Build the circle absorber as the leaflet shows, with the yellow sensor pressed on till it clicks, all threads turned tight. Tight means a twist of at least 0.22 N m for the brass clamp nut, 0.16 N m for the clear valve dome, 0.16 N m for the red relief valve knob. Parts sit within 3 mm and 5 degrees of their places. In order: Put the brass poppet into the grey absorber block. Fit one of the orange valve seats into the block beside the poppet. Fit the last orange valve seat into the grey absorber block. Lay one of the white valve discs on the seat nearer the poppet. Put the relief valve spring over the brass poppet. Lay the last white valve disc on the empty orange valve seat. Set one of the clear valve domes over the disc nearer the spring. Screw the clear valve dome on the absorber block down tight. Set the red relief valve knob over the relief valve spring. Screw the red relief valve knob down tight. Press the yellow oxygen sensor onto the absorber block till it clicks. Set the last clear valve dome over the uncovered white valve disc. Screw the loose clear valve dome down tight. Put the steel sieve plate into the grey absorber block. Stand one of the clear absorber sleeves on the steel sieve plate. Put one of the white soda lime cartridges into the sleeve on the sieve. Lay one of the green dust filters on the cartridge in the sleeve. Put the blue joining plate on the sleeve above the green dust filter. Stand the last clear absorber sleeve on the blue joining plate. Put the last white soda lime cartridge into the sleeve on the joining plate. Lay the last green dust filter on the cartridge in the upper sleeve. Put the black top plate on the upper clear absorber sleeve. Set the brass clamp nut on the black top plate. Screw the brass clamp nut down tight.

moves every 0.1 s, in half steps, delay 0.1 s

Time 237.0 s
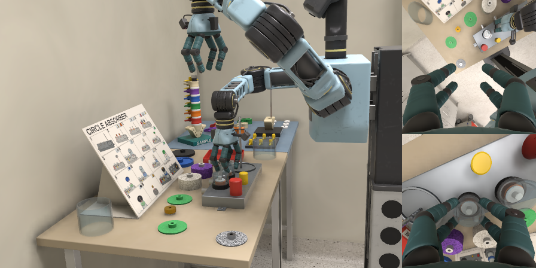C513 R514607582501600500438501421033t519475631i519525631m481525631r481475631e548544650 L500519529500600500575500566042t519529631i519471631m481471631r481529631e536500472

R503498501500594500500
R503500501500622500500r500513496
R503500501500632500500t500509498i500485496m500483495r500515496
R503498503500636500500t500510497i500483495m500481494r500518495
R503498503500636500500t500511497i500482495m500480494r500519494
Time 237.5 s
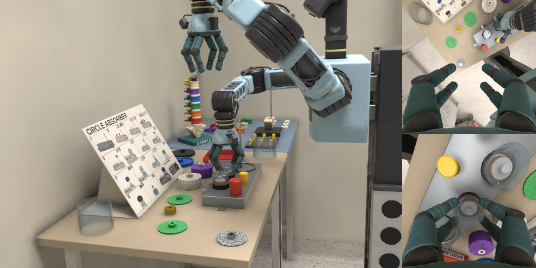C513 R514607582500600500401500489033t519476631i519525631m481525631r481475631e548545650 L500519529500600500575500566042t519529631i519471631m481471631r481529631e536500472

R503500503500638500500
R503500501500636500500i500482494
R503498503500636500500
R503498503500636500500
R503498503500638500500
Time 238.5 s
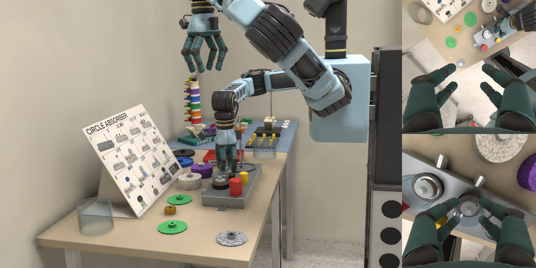C513 R514607582500600500487500599032t519476630i519524630m481525631r481475631e549547651 L500519529500600500575500566042t519529631i519471631m481471631r481529631e536500472

hold
Rt499510497i500484495m500482494r500517495
Rt500504499i500493498m500492498r500508498
R503498503500502500500t500499500i500501500m500501500r500499500
Rt500498500i500503500m500503500r500497500
Rt500496500i500504500m500504500r500496500
Rt500492500i500509500m500508500r500492500
Rt500491500i500510500r500491500
R503500501t500494500i500506500r500494500
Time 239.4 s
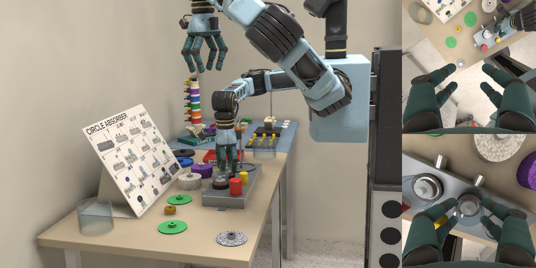C513 R514607582500600500487500599045t519469631i519530631m481531631r481469631e549547651 L500519529500600500575500566042t519529631i519471631m481471631r481529631e536500472

hold
Rm500501500
hold
hold
R503474501 L505506497501492502500i500502500m500501500
R500448504 L506514495504482505500t500492498i500514496m500513497r500487497
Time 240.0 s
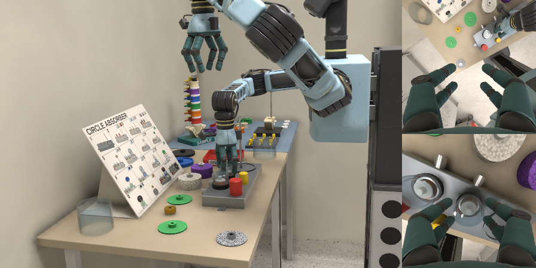C513 R514607582500600500488500599053t519465631i519535631m481534631r481465631e549547651 L500519529500600500575500566042t519529631i519471631m481471631r481529631e536500472

R494422525 L508526488506470508500t500496500i500504500m500504500r500496500
R488410550 L510534484509462509500t500489498i500516496m500516496r500484496
R479418583 L511540482509456509500t500501501i500499501m500499501r500501501
R474432607 L510542484508454512500i500497501m500497501r500503501
R473448623 L510542484508454512500i500493502
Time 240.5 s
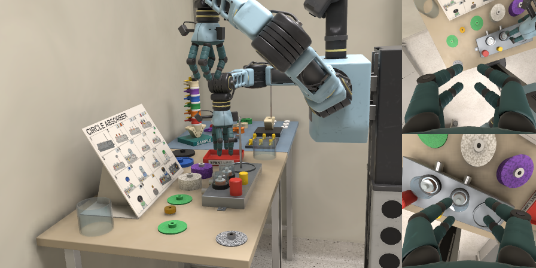C513 R511590593500600500488500599054t519465631i519535631m481534631r481465631e552540658 L501527526493600505555500584027t519523630i519480630m481480630r481520630e539507464

R478458629 L509542482506454513500i500495501
R487462634 L511540482506454513500
R498464633 L510542480504454514500
R513466633 L511542482504454514500
R530468632 L511542482502454514500
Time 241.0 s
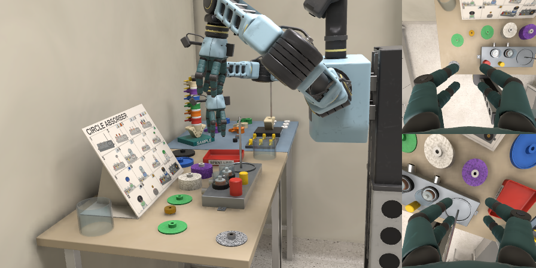C513 R509582621500600499488501599054t519465631i519535631m481534631r481465631e564537674 L502536522481598504524500597034t519525631i519475631m481476631r481524631e543515457

R549470625 L511540482502454514500
R566470619 L509540482500454515500
R581470608 L509542482500454513500
R593470600 L509542482500454513500
R603470589502500499500 L509542482498454514500
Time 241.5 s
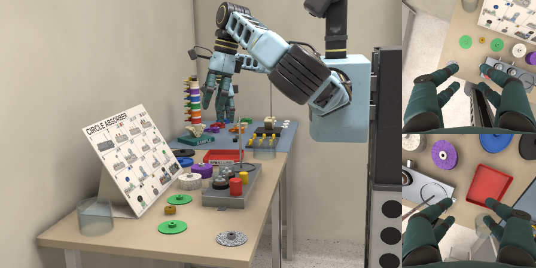C513 R522576645499600499488501599054t519465631i519535631m481534631r481465631e585536687 L504545518471596497491500600034t519525631i519475631m481476631r481524631e545521453

R607472583 L511542482498454514500
R603476569 L511542482495454513500
R593480558 L509542482495454513500
R575484543 L508542483495454513500
R556488531 L508544483495454513500
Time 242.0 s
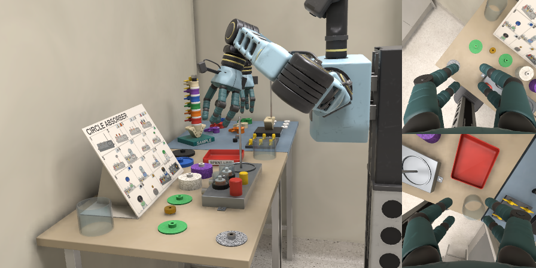C513 R541571658499600500488500599054t519465631i519535631m481534631r481465631e604536693 L505553514465593485462500592034t519525631i519475631m481476631r481524631e545524452

R534492517 L509544481492454512500
L509544481492452510500
R507498501 L507542481492452510500
L507542481492454510500e483482516
L508542483490454511500
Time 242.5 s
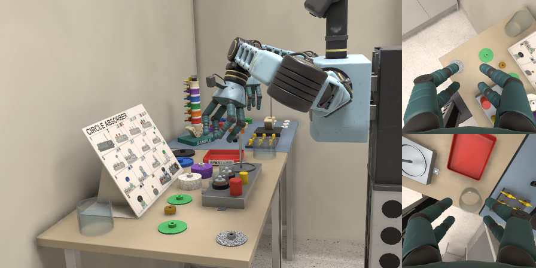C513 R546570661500600500488500599054t519465631i519535631m481534631r481465631e613536693 L506563510466588467430500572034t519525631i519475631m481476631r481524631e542524454

L508542483489454510500
L509544482488454508500
L507544481488454508500
L507544481488454508500
L507542481487454506500
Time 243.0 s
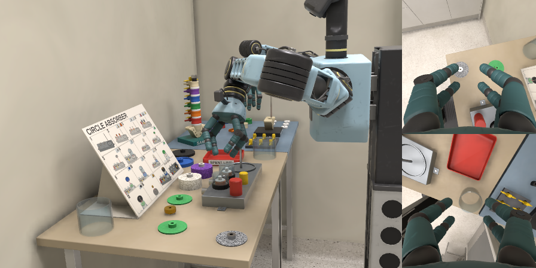C513 R546570661500600500488500599054t519465631i519535631m481534631r481465631e613536693 L507572506475582449411500545034t519525631i519475631m481476631r481524631e537520459

L507542481487454506500
L507542481488454503500
L506542480488454503500
L504542480487454501500e470496531
L504544480486454502500
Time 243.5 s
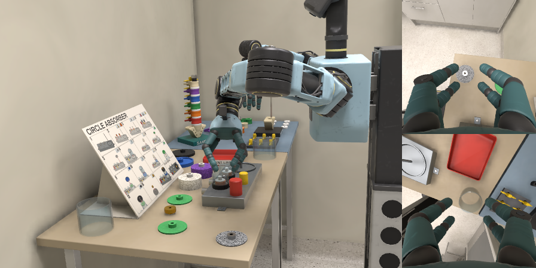C513 R546570661500600500488500599054t519465631i519535631m481534631r481465631e613536693 L509581501492576436401500513034t519525631i519475631m481476631r481524631e531520465

L505544482485454500500
L505544482487454500500
L506544480487454500500
L506544480488454499500
L504544480488454497500
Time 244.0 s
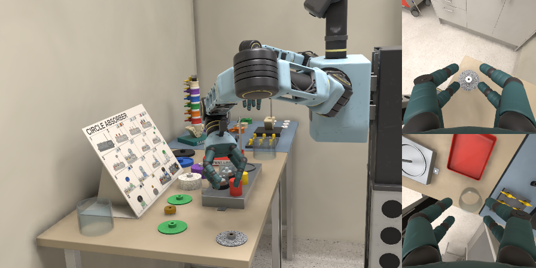C513 R546570661500600500488500599054t519465631i519535631m481534631r481465631e613536693 L510590497515569429402500479034t519525631i519475631m481476631r481524631e525522470

L504544480488454497500
L504544480487454495500
L505544482489454494500
L503544483489454494500
L503546483490454493500
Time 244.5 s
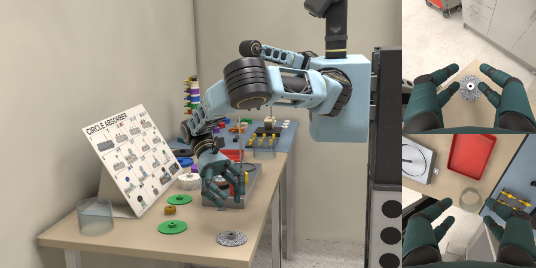C513 R546570661500600500488500599054t519465631i519535631m481534631r481465631e613536693 L511600494541561433415500448034t519525631i519475631m481475631r481524631e521527473

L501546484490456492500
L502542486490458493500
L502536490492464493500
L501528493496472495500
L503522497496480495500
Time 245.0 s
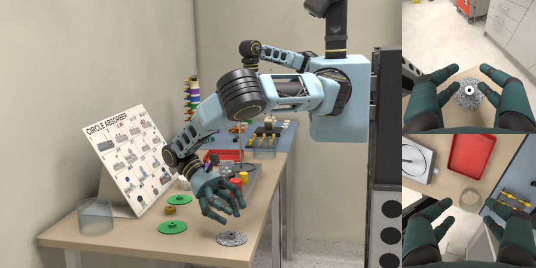C513 R546570661500600500488500599054t519465631i519535631m481534631r481465631e613536693 L511608491563554444433500426034t519525631i519475631m481475631r481524631e518533476

L501512497497488499500
L502506499
hold
hold
hold
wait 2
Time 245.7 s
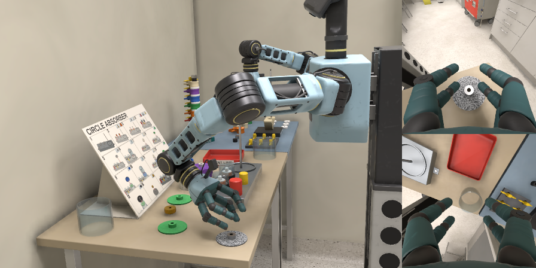C513 R546570661500600500488500599054t519465631i519535631m481534631r481465631e613536693 L511610491566553447437499422034t519525631i519475631m481475631r481524631e518534477

R503500497
hold
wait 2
L504510498502500499500
L503522497501500497500
L503534497
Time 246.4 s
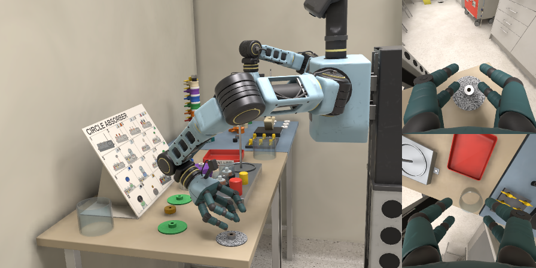C513 R546570661500600500488500599054t519465631i519535631m481534631r481465631e613536693 L511610491566553447437500422034t519525631i519475631m481475631r481524631e518534477

L503540497
L504536498
L502528499e495524504
R502498499 L502516499
L502508499
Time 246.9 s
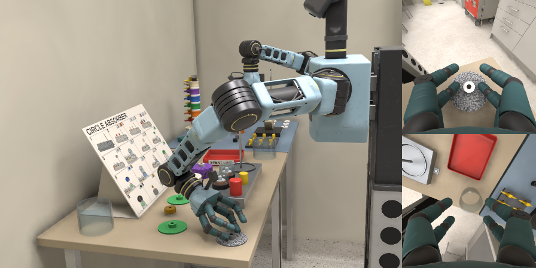C513 R546570661500600500488500599054t519465631i519535631m481534631r481465631e613536693 L511617491566552447437501422034t519525631i519475631m481475631r481524631e516538479

hold
hold
L502500499r500501501
Lt500495500i500505500m500504500r500496501
hold
Lm500505500r500495500
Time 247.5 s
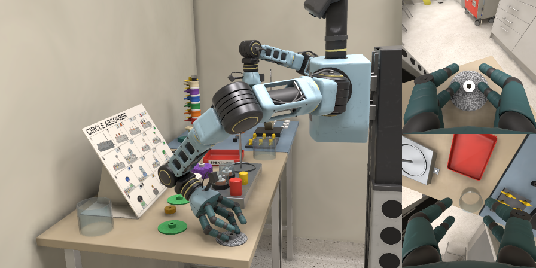C513 R546570661500600500488500599054t519465631i519535631m481534631r481465631e612536693 L511618491566552446437500422028t519522631i519478631m481478631r481524631e516540479

Lt500495500i500505500m500505500r500494500
Lt500495500i500505500m500504500r500494499
Li500505500m500504500r500494499
Lt500495500i500505500m500505500r500494499
Lt500495500i500505500m500499500
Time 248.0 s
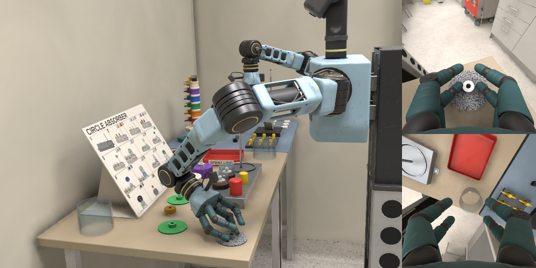C513 R546570661500600500488500599054t519465631i519535631m481534631r481465631e612536693 L511618491566553446437500422015t519516631i519484631m481482631r481522632e516539479

Li500505500m500499500
Lt500495500i500505500r500494500
Lt500495500i500505500
Li500505500r500495500
Lt499495500i500505500r500494499
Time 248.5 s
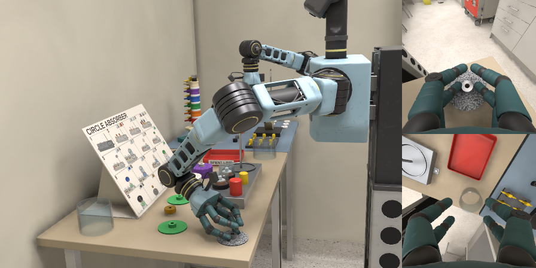C513 R546570661500600500488500599054t519465631i519535631m481534631r481465631e612536693 L512618491566552447437500422001t519508631i519491631m481479632r481517632e516540479

Lt499496500i500505500r500493499
hold
Lr500494500
Lr500494499
L502498499i500503499r500494499
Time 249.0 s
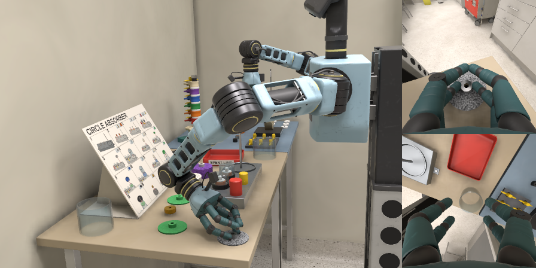C513 R546570661500600500488500599054t519465631i519535631m481534631r481465631e612536693 L512618491566552447437500422000t518506632i519493632m481478632r481513632e516540479

L502496499m500502499r500493499
L502490499t500496498i500506497m500506498r500495498
L502486499t500495498i500508497m500508498r500494497
L502478499r500494497
L502474499i500507497
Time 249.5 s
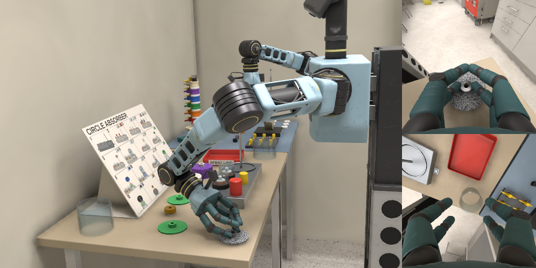C513 R546570661500600500488500599054t519465631i519535631m481534631r481465631e612536693 L512616491566553447437500422000t518506631i519494632m481479631r481511632e517539478

L502474499
L502476499t500496498
L502480499i500506497
L502484499t500497498
hold
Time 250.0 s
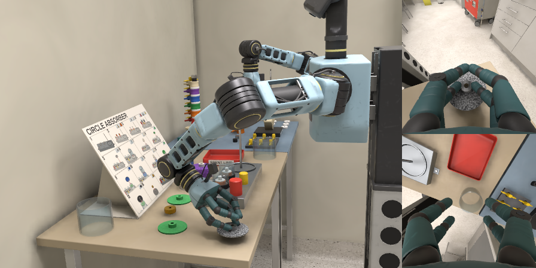C513 R546570661500600500488500599054t519465631i519535631m481534631r481465631e612536693 L512612491566553447437500422000t518506631i519494632m481479632r481511632e518537476

hold
Li500505497
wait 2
L504478509500496500500t500497499i500505498
L506454522500492500500
L508432551500488500500t500498499
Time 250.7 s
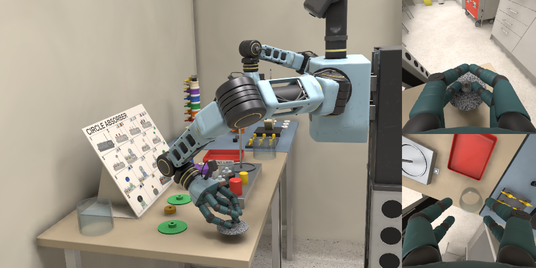C513 R546570661500600500488500599054t519465631i519535631m481534631r481465631e612536693 L512608492567553448439500421000t518506631i519494631m481479632r481511632e518535475

L513424580500484500500i500505498
L517424603500482500500
L517428613500482500500
L520434619500482500500i500504498e476472553
L520436621499480498500
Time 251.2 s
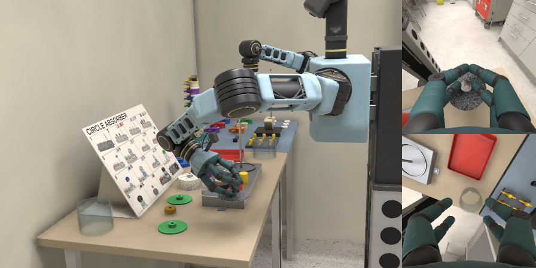C513 R546570661500600500488500599054t519465631i519535631m481534631r481465631e612536693 L515593512572553456448500415000t518507631i519494631m481479632r481511632e516530481

L521438622499480498500
L520440623499480498500
L520440623502480499500
L520442625502480499500
L520442625502480499500
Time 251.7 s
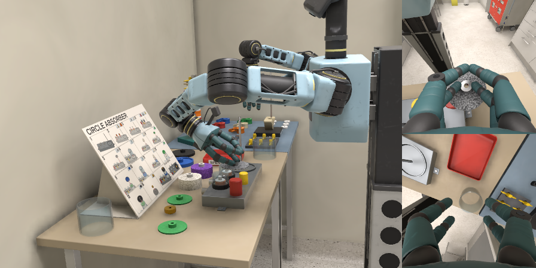C513 R546570661500600500488500599054t519465631i519535631m481534631r481465631e612536693 L519581538577553465459500409000t518506631i519494631m481479632r481511632e512525494

L520442625500478500500
L520444625500478500500
L520444625502478499500t500498499
L520444623502480499500
L520444625502480499500
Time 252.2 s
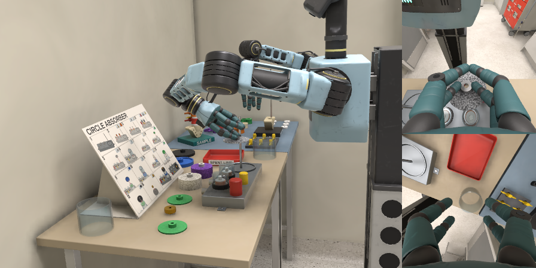C513 R546570661500600500488500599054t519465631i519535631m481534631r481465631e612536693 L523569564581553476472499404000t518507631i519494631m481479632r481511632e510522510

L522446624502480499500
L522446624502480499500
L522448624502480499500
L520452625500480500500
L521468616500480500500
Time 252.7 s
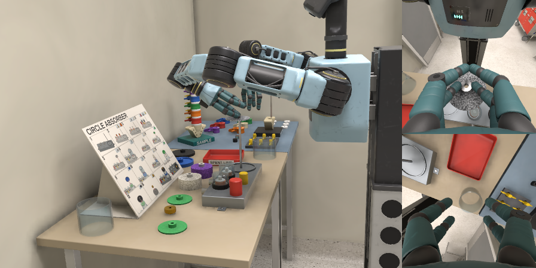C513 R546570661500600500488500599054t519465631i519535631m481534631r481465631e613536693 L526559588584553486484500401000t518507631i519494631m481479632r481511632e512520524

L518486600502482499500
L514510568502486499500i500503498
L508526536
L504526514
Lt500499499
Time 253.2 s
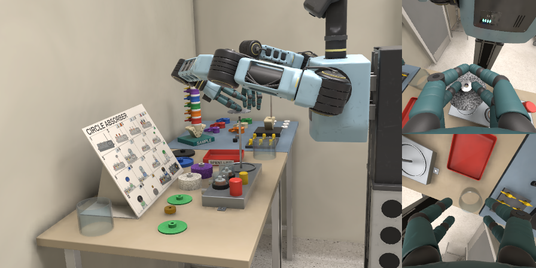C513 R546570661500600500488500599054t519465631i519535631m481534631r481465631e612536693 L529559605585553494493499400000t518506631i519493631m481479632r481511632e515523538

hold
hold
Lt500498499
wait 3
L500498496
hold
L502498495
hold
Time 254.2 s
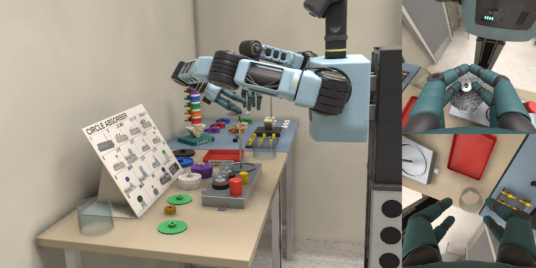C513 R546570661500600500488500599054t519465631i519535631m481534631r481465631e612536693 L529560605585553494494500400000t518507630i519494630m481479632r481511632e515524539

hold
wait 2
L503500497501500502500
L503502497502500504500
L503506497
L503510497e502498504
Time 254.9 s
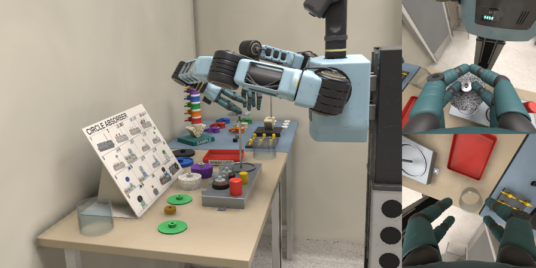C513 R546570661500600500488500599054t519465631i519535631m481534631r481465631e612536693 L529560605584554495494500400000t518507630i519494630m481479632r481511632e515523538

L503512497
L503512497
L503514497
L503514497
L503514497i500504498
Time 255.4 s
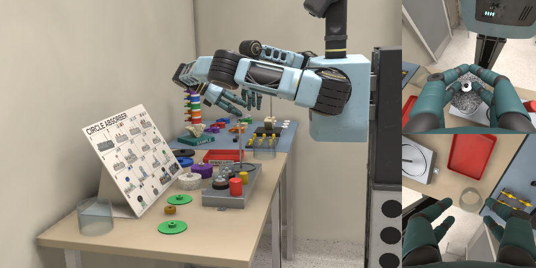C513 R546570661500600500488500599054t519465631i519535631m481534631r481465631e612536693 L529563605584554495494500400000t518507630i519494630m481479632r481511632e515523538

L501514497
L501514497i500504499
L501512497
L503508497
L503504497
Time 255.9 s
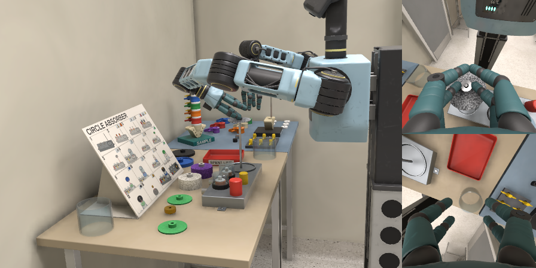C513 R546570661500600500488500599054t519465631i519535631m481534631r481465631e612536693 L529566605584554495494500400000t518507630i519494630m481479632r481511632e515525538

hold
hold
hold
L501512497
L501528497
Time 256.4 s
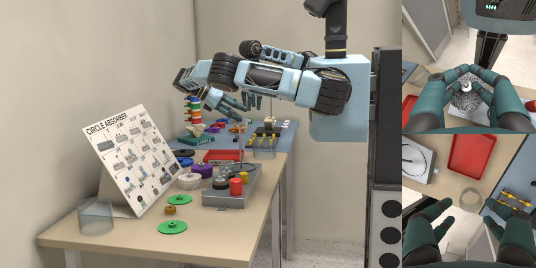C513 R546570661500600500488500599054t519465631i519535631m481534631r481465631e612536693 L529567605584554495494500400000t518507630i519494631m481479632r481511632e515525538

L503548497
L503562497
L503572497
L501574497
L501574497
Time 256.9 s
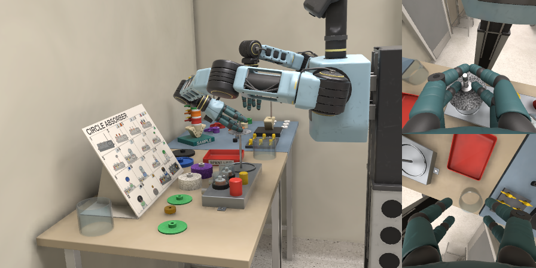C513 R546570661500600500488500599054t519465631i519535631m481534631r481465631e612536693 L530578605584554495493500400000t518507630i519494631m481479632r481511632e514530539

L502574499
L502574499
L503576497
L501576497
L503574497i500503498
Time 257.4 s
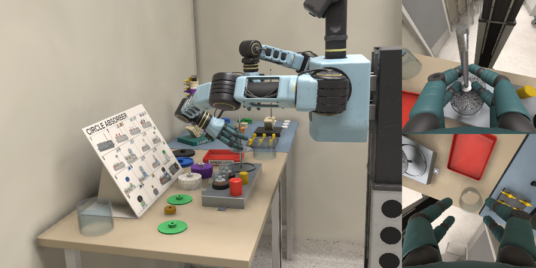C513 R546570661500600500488500599054t519465631i519535631m481534631r481465631e612536693 L529595605584554495493500400000t518507630i519494631m481479632r481511632e515541542

L503568497
L503558497
L501546497
L502534499
L501522497
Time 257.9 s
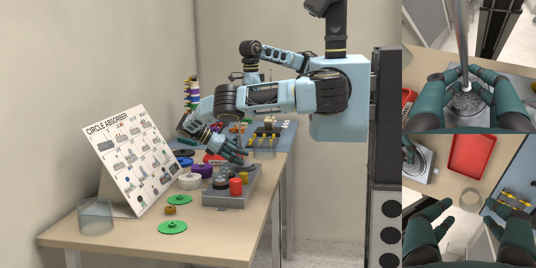C513 R546570661500600500488500599054t519465631i519535631m481534631r481465631e612536693 L529607605584554495493500400000t518507630i519494630m481479632r481511632e517549545

L503512497
hold
hold
L501500497
hold
hold
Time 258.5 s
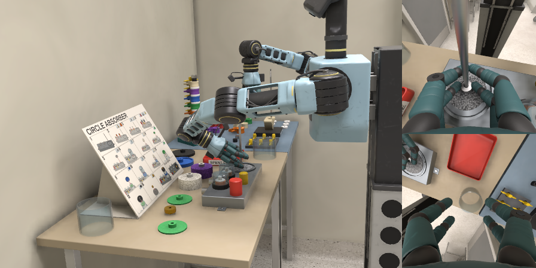C513 R546570661500600500488500599054t519465631i519535631m481534631r481465631e612536693 L529609605584554495493500400000t518507630i519494630m481479632r481511632e518549546

hold
Lt501500500i500501499m500506498r500495498
Lt500509501i500492501m500502499r500502499
Lt500518501i500482501m500498499r500510499
Lt500519501i500480501m500497500r500513500
Lt500513500i500485500m500496500r500513500
Lt500505500i500493500m500498500r500511500
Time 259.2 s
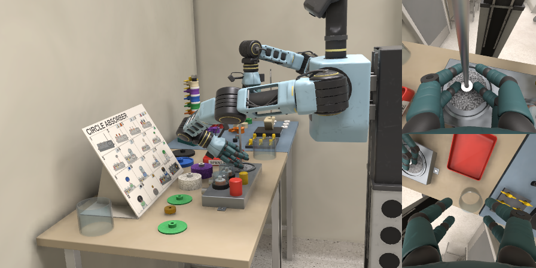C513 R546570661500600500488500599054t519465631i519535631m481534631r481465631e612536693 L529609605584554495493500400029t519524631i519478631m481477631r481519631e518550546

Lr500509500
Lt500499500
Li500501500
Lr500502500
Lr500501500
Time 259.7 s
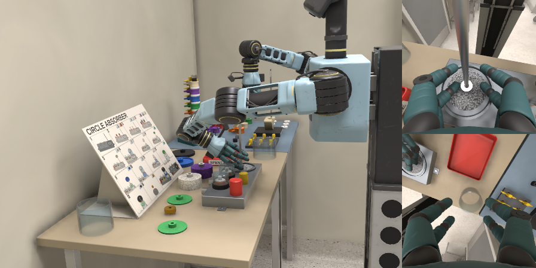C513 R546570661500600500488500599054t519465631i519535631m481534631r481465631e612536693 L529609605584554495493500400034t519525631i519475631m481476631r481528631e518550546

Lt500499500i500501500r500499500
Lr500498500
Lr500497500
L503494497r500497500
L503476497r500497500
L503452497
L501420497
L501394497
L501378497
